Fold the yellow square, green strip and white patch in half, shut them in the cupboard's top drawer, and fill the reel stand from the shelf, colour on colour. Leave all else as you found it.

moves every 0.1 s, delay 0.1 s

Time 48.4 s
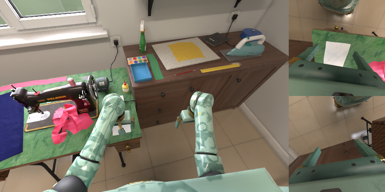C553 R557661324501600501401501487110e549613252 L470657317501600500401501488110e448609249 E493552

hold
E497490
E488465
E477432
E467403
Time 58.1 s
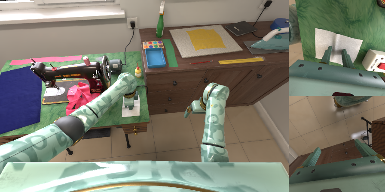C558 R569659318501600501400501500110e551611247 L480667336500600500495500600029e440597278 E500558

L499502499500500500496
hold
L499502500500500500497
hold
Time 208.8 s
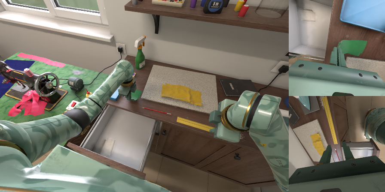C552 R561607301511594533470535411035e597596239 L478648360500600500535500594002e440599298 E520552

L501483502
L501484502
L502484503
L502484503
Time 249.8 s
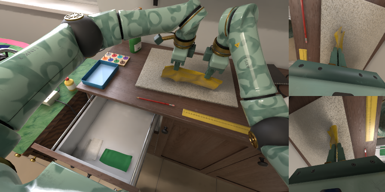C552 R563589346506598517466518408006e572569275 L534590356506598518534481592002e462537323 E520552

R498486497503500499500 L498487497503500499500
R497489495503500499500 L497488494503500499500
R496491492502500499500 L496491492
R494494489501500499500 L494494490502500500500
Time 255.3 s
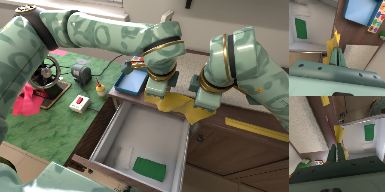C552 R541583309511595528467530410006e595564267 L513584319511595530532468589002e439535326 E520552

hold
hold
hold
hold
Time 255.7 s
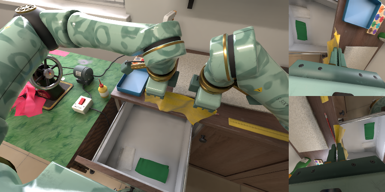C552 R541583310510595528467530410006e593564267 L513584319511595530532469589002e437535326 E520552

hold
hold
hold
hold
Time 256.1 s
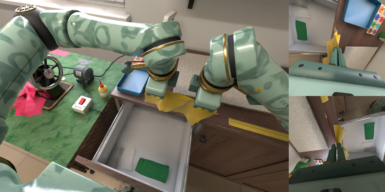C552 R541583310510595528467530410006e594564267 L513584319511595530532469589002e438535326 E520552

hold
hold
R500500499 L500500500
Re499500496 Le499498498
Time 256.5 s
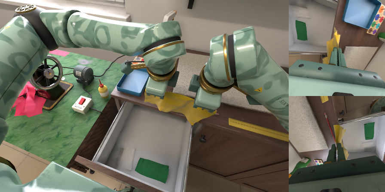C552 R541583310510595528467530410006e594564267 L513584319511595530532469589002e438535326 E520552

R500501500e498499493 L500501499e499497497
Re496499491 Le498495496
Re495500489 L499501499e498495495
Re494499488 Le498494494
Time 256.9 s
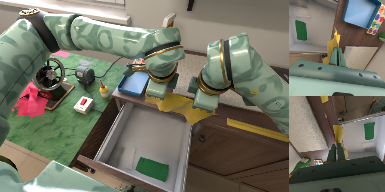C552 R542587311511595528467530410006e594568266 L513588320511595530532469589002e438537326 E520552

R499500499e494499487 Le498493494
Re493498486 Le498492493
Re492497485 L500500500e498492493
Re492497484 Le498492492
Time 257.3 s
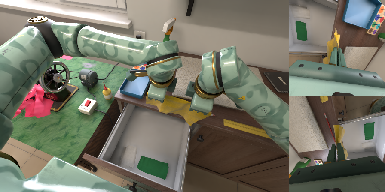C552 R543595314511595528467530410006e592574264 L515596324511595529532469589002e438542327 E520552

Re492496484 Le498492492
R500500499e492495484 Le499491492
Re492495485 L499499500e499491493
R500499499e492495486 Le499491493
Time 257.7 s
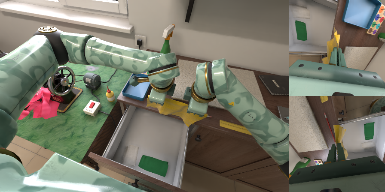C552 R544604318511596528467530410006e590582261 L516606327511595529532469589002e439547327 E520552

Re493495488 Le499493494
R499499499e494495490 Le500494495
Re496496493 Le500495496
hold
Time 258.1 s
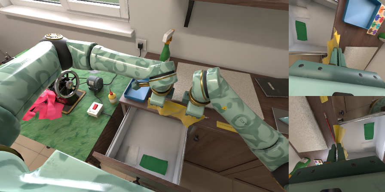C552 R545612321511595528467530410006e587587258 L517613330511595529532469589002e440552327 E520552

R500498500e498498497 L499498500e500497498
hold
hold
L500500499
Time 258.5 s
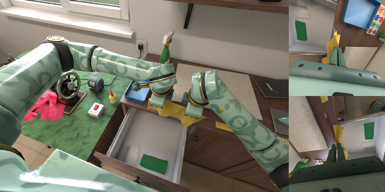C552 R546614321511595528467530410006e587589258 L517615331511595529532469589002e440553327 E520552

hold
hold
hold
E497501
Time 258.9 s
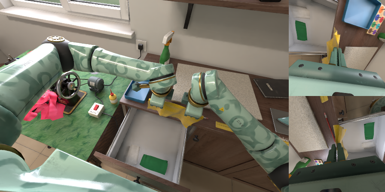C552 R546614321511595528467530410006e587589258 L517615331511595529532469589002e440553327 E520552

E482506
R500500499 E462513
E450517
E458514
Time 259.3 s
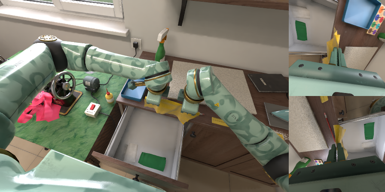C553 R540613324509595529473530409006e585588263 L511615332509595530526469591002e434552323 E516553

hold
hold
hold
hold
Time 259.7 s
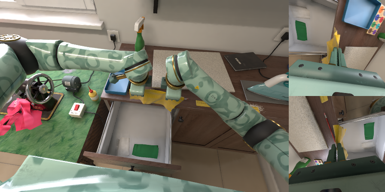C556 R526612330505595529486530406006e579587276 L496614333505595531513469594002e421551314 E508556

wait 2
R498500499 L498500498
R495501497e495504498 L496501497
R492503494e490508496 L492503495500500501500
R488504493e487510494 L488505492499500501500
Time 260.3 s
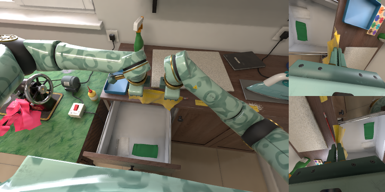C556 R524613330505595529486530406006e578588276 L495614333505595531513469594002e420551313 E508556

R485506491499499500500e485510494 L485506490
R484507490 L484507489499500500500
R483507489 L483507489
R483507489 L483507490498500501500
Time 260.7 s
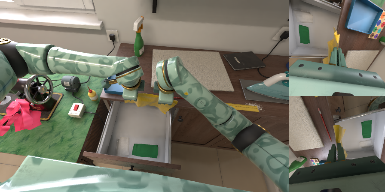C556 R519615326504596529487529405006e572592274 L489617329504595530513470594002e415553311 E508556

R484508489499500501500 L484508490
R485509490 L485510490
R488511493 L488512493
R490514494 L491514495
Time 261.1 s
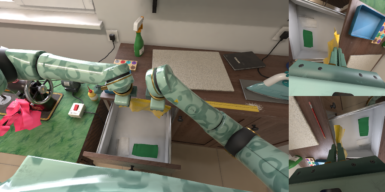C556 R512619322504596528487528405006e567595272 L482621325503596528513472595002e408554308 E508556

R494516496 L494517497
R497519498e495510488 L496519498
R498520499501500500500e496509487 L498520499
R498520500 L498520500501501500500
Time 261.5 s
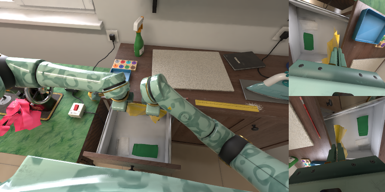C556 R509626320504596528487528405006e563599267 L479628324503596528513472595002e406558306 E508556

R498520500501500500500 L498520500
R498521499 L498521499501500500500
R499520499501500500500 L499520500e503505500
R499520499 L499520500501500500500e505500503
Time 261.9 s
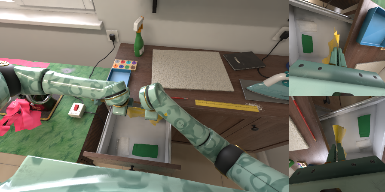C556 R508636321504596528487529405006e560603261 L478637324503596529514471595002e407564304 E508556

R499520500502499500500 L499519501e506499503
R499520500 L498519501501500500500e506500503
R499520501 L498520501502500499500e507501503
R499520503501500500500 L500520502e508502502
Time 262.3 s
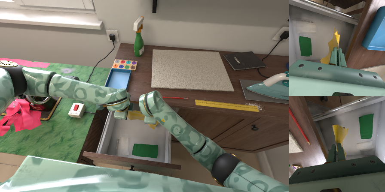C556 R507645321504595530488530405006e558606256 L477646324503595530513470594002e409564306 E508556

R500519504502500500500 L500518506501500500500e509503502
R501518506 L500518507501500500500e509504502
R501518508502500500500 L501518508502501500500e508506501
R501518509502500500500 L501518509e509507500
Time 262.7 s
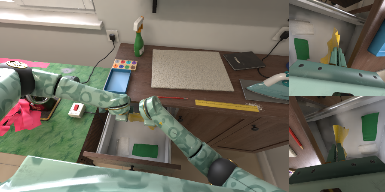C556 R507654323504595531488532406006e555607253 L477655326504595532513468594002e413565307 E508556

R501518509502500500500e486502493 L501518509502500500500e509508499
R501517509502500500500 L501517509e509508499
R501516508502500500500 L501515508502500499500e508507499
R501513508502500500500 L501513507
